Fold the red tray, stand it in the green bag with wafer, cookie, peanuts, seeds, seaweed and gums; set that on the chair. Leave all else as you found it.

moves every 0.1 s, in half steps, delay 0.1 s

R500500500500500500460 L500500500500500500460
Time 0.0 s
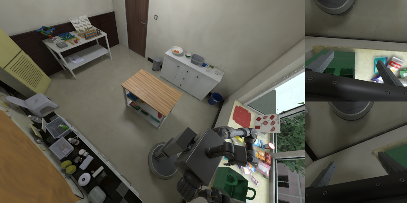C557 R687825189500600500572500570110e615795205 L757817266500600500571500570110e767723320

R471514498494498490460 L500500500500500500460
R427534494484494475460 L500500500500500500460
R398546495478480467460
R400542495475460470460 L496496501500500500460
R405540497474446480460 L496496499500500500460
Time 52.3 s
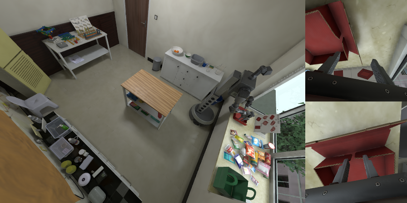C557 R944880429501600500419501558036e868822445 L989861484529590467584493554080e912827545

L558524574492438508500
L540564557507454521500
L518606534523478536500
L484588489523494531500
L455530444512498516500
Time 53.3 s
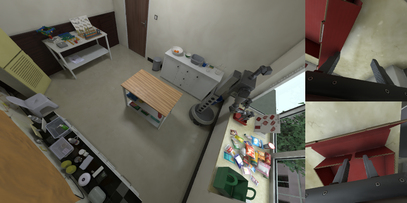C557 R944880429501600500419501558036e868822445 L985873483531592477525516596080e915827547

L468506450476462496484
L475512454484476498500
L483516458494490498467e494498486
L486518461504508501500e522500494
L487520465515522504486
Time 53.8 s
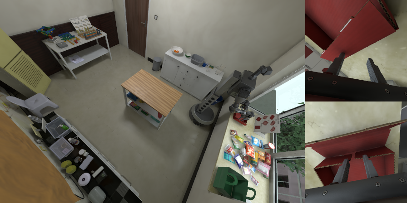C557 R944880429501600500419501558036e868822445 L979875471538588473508526596047e909827542

L485528471525536509500
L487538478534548513493
L493546488535554516500
L497550497533556517493
L498550501525548515500
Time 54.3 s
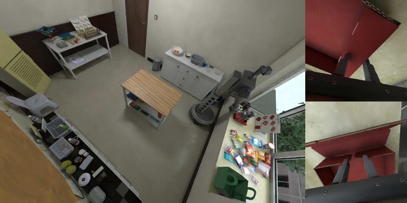C557 R944880429501600500419501558036e868822445 L976882467523596483539506592033e920826538

L498548499516536511487
L501534502509522507500
L503524505
L504518507491504487500
L504512507476500466500
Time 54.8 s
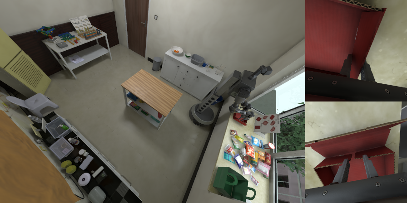C557 R944880429501600500419501558036e869822445 L977888468515598489558500581021e924824534

L504504507467500454500
L502498509464500449500
L502494509465500447497
L502490509464500449500
L502496509475500462500
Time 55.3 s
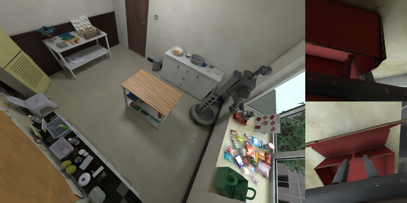C557 R945879429501600500419501558037e868822445 L976887469554575461558501581020e909828551

L502512507488500482500
L503522505
L503522505501502498491
L503522505501502498491
L501522504499502498492
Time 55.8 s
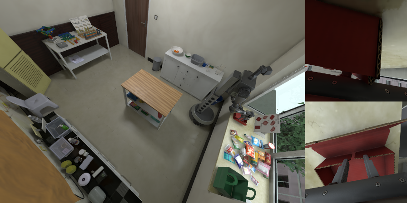C557 R945880429501600500418501558038e869821445 L977886469562565456558500582017e906828556

L501522504499502498492
L501522504499504498492
hold
hold
hold
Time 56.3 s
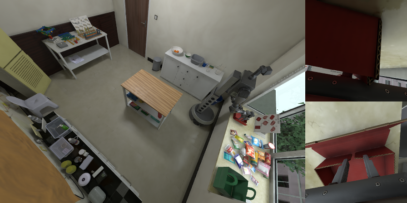C557 R945880429501600500419501558038e869822445 L977886470562565456557500582014e906828556

R497520497
hold
hold
hold
hold
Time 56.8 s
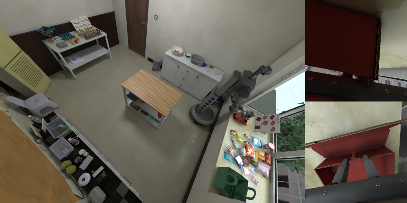C557 R945880429501600500419501558038e869822445 L977886470562565456557500582013e906828556

hold
hold
hold
hold
hold
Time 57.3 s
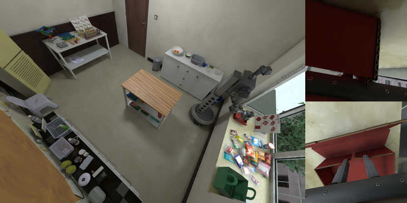C557 R945880429501600500419501558038e869822445 L977886470562565456557500582013e906828556

hold
hold
hold
L495516495
L491510489
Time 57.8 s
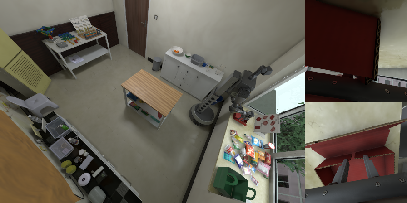C557 R945880429501600500419501558038e869822445 L977886470562565456557500582012e906828556

hold
hold
hold
hold
hold
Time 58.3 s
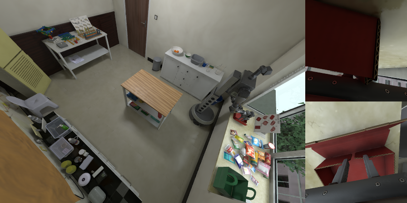C557 R945880429500600500419500558038e869822445 L977886470562565456557500582012e906828556

L495508496
L499506502
L501506502
L499506502499504498490
hold
hold
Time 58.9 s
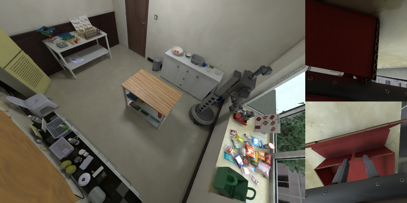C557 R945880429500600500419500558038e869822445 L977886470562565456557500582011e906828556

hold
hold
hold
hold
hold
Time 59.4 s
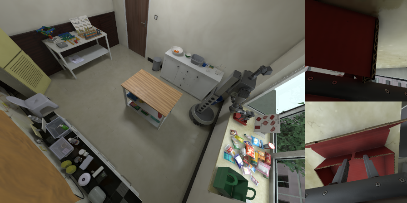C557 R945880429500600500419500558038e869822445 L977886470562565456558500582009e906828556

hold
hold
hold
hold
hold
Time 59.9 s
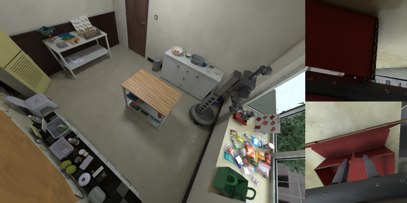C557 R945880429500600500419500558038e869822445 L977886470562565456558500582009e906828556

Re498500491
R499504496498502491540 L499510502498502499500
R505462495495508472540 L498516499498500499500
R508424494495520457540 L498520501
R504416493502538457536
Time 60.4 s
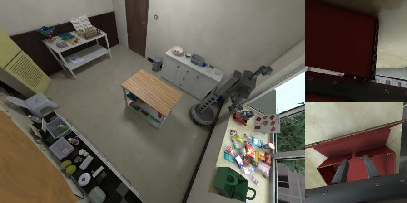C557 R945874429513599498422511561051e861824447 L977886470562565456557500582009e906828556

R498438483510552465500
R489458464516560473500
R478472450516562480500
R470488442517564484500
R469498440516564486500
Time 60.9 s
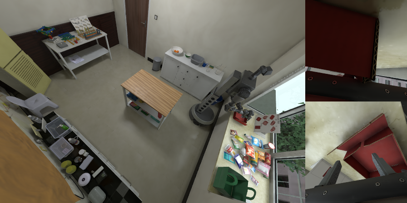C557 R942861421537593494465520591080e852826455 L977886470562565456557500582009e906828556

R469500438516562486500
R468500437514562487500
R466504435514564487500
R467512439513564489500e472504482
R473528449514564494500e474504466
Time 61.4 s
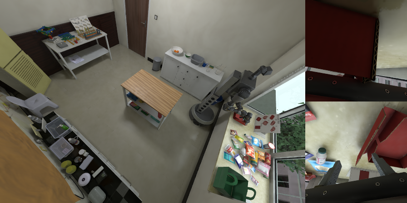C557 R933861405542589484523507597080e847827456 L977886470562565456557500582009e906828556

R477554463517558507500
R483586481522540527500
R496588507522522533500
R525544544514508523500
R543500568505512504500
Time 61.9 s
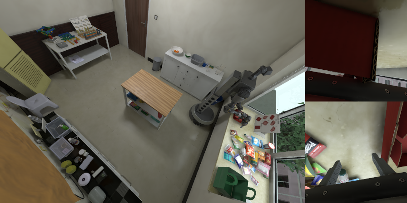C557 R929877401522597485557500582080e851826445 L977886470562565456557500582009e906828556

R539478563501538482500
R529480552502558469500
R531488552505562466500
R537496554507554469500
R536504551506542472500
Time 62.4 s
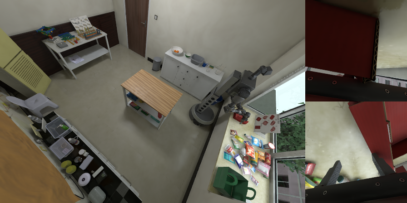C557 R938873416532592478583484554079e850827450 L977886470562565456557500582009e906828556

R532510542503528480485
R532514534501514490500
R532514527500500500469
R530518527499484512500
R524522525498468522492
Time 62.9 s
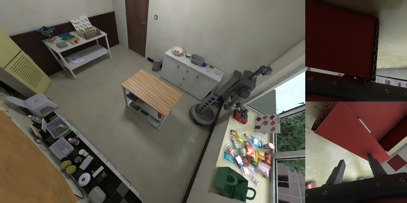C557 R946875425539588473588473539051e854826458 L977886470562565456557500582009e906828556

R519532520500456531500
R511542513502448538493
R503546505504444538500
R501550504506448533493 L498520499
R499550502504460522500
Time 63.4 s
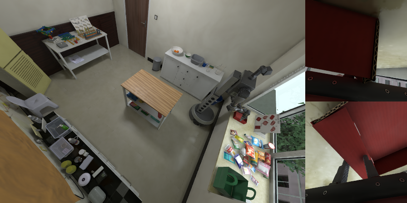C557 R949882429523596484572494569036e864824451 L977886470562565456557500582009e906828556

R498542501505474514490e509498496
R493526496505486505486e498502493
R493516494497494495500e477508500
R493510494482498474500
R495504496470500457500
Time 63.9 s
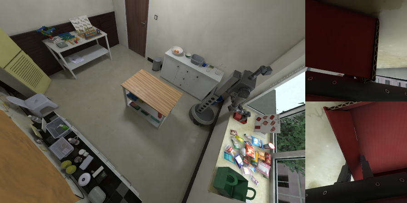C557 R949888428519597487557500582022e862824449 L977886470562565456557500582009e906828556

R494500498464500449500
R494494498464498449500
R494490498462498448497
R494490498469498454500
R494498498482498474500
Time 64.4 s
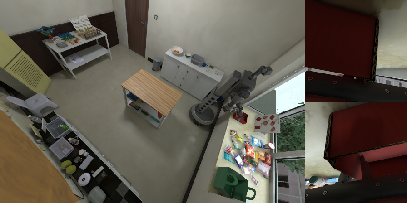C557 R947886428558571459558500582021e843828451 L977886470562565455558501581009e906828557

R497504497 L501520504501496498500
R497510497497498497500
R497510497497498497490
R497510497497498497490
R498510499499498498491
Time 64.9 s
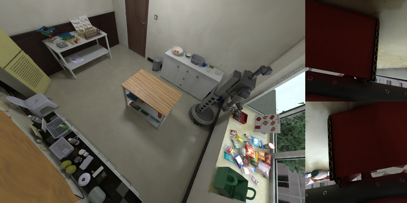C557 R947886427562565456558500581017e842828451 L977886470562565455559500581009e906828557

R498510499499498498491
R498510499499496498492
hold
hold
hold
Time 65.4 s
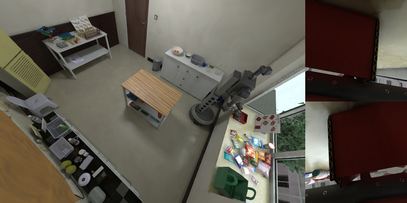C557 R947886427562565456559499581015e842828451 L977886470562565455559500581009e906828557

hold
hold
R499510502498496499500
hold
hold
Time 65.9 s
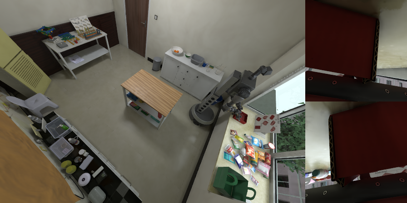C557 R947886427562565456558500581014e842828451 L977886470562565455558500581009e906828557

hold
hold
hold
hold
hold
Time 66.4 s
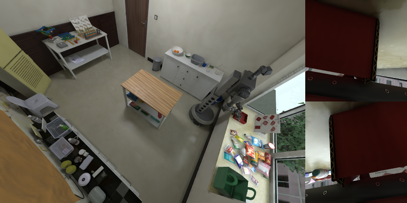C557 R947886427562565456558500581013e842828451 L977886470562565455558500581009e906828557

hold
hold
hold
hold
hold
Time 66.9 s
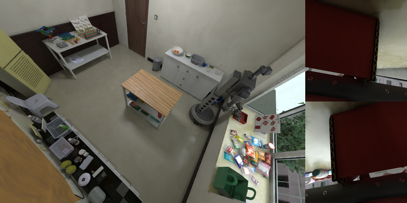C557 R947886427562565456558500581013e842828451 L977886470562565455558500581009e906828557

R499506502
R498504499
R498504499499496498490
hold
hold
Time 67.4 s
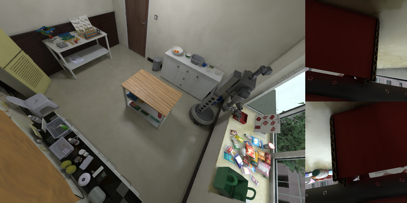C557 R947886427562565456558500581011e842828451 L977886470562565455558500581009e906828557

R499504502498496499495
R499504502498496499495
R499504502498496499495
hold
hold
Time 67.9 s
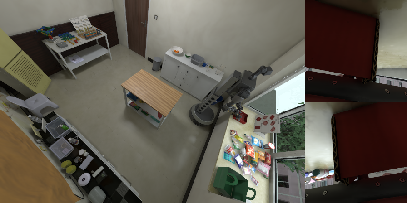C557 R947886427562565456558500581009e842828451 L977886470562565455558500581009e906828557

hold
hold
hold
hold
hold
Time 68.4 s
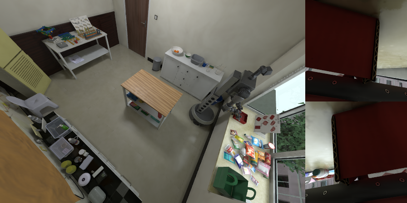C557 R946886427562564455558500581009e842828451 L977886470562565455558500581009e906828557

hold
R501504502501496498507 L501520504500496500507
R499512502501498498500 L501520502500498500500
R498520501 L501522502
R498528499500498500507 L501528502501500498500
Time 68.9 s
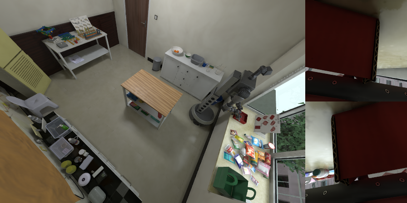C557 R947886427562564455559499581009e842828451 L977886470562565455558501581009e906828557

R498534499 L501532502501500498507
R498536499499498502507 L501536502
R500536500 L501536502499500498507
R500532500 L501534502
hold
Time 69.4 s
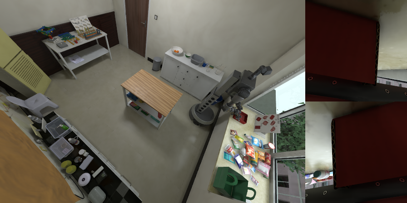C557 R946887427561566456559500581010e843828451 L977887470561566456558501582010e906828556

hold
R499512502495496496516 L502516501499502496516
R499498504 L502502499
R499496502495498495500 L505496497496500493500
R500494500499500498500 L505494497497500495500
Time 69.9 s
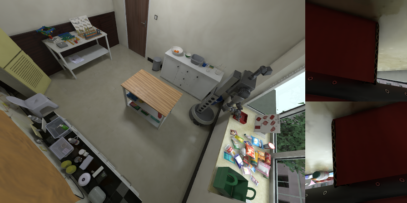C557 R946887427561566457558500581026e842828451 L976887470560567457558501581026e906828556

R500484500510500515500 L504486499511500511500
R501470496522500533500 L506470500524500532500
R504460495530500543500 L507460498531500544500
R503460497533500546500 L502458499533500546500
R502456499534500549500 L503456497534500549500
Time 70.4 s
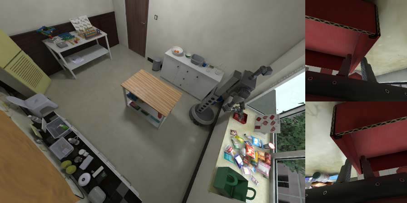C557 R946880427543584469558500581026e850827448 L977880470543585469558500581026e913828547

R502460499532498548500 L501460496533500546500
R498474506528498541500 L494474500527500538500
R492492514521500529474 L484492504521500531474
R490506512510500515500 L486506506512500518500
R495512505 L493512502
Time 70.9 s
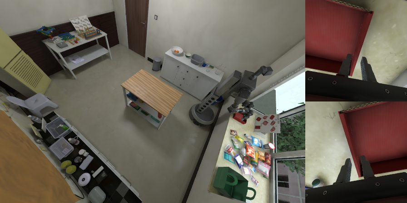C557 R946874429513599491558500581023e865823444 L976874469512599491558500582019e930824537

R498518499501500502500 L498518501
R500520500 L500520500
R501522498 L500524500
R498526499 L502530501
R498526499
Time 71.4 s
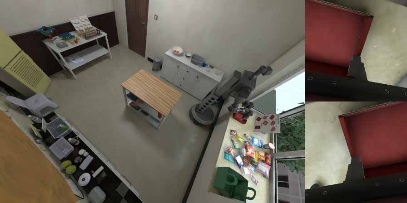C557 R946877429512599492558500581000e866822447 L975877470512599491558501582000e928824535

R499526498 L502530501
hold
hold
hold
hold
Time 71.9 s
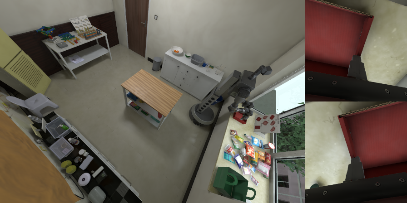C557 R946877429512599492558500581000e866822447 L975877470512599491558500582000e928824535

hold
hold
R499510498 L514494516491502493532
R497490495501500498500 L525464536483502487500
R494452478495500482500 L541452563483500487500
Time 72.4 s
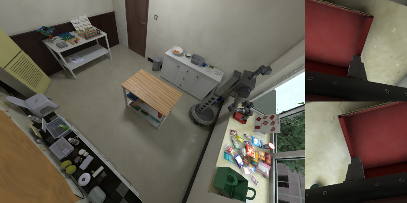C557 R946877429511599492558500581000e865823446 L976876472514598488559501581002e927826541

R483420456490500468500 L544456583489500489500
R461436423490504475500 L548466596494500490500
R444474393495508488540 L548472590496500491500
R437498377496510499540 L534486557
R437502377497510503540
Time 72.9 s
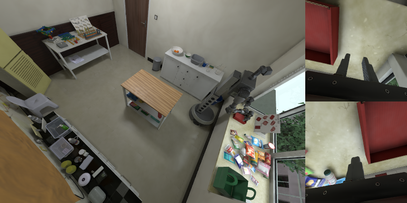C557 R937865411527595486561495579007e852826441 L988866492523595480559503581032e921828553

R433502374496512505540
R431502375496512507540 L498500499
R432502378496512507540
R432500378500512508537
R432502378505510512500
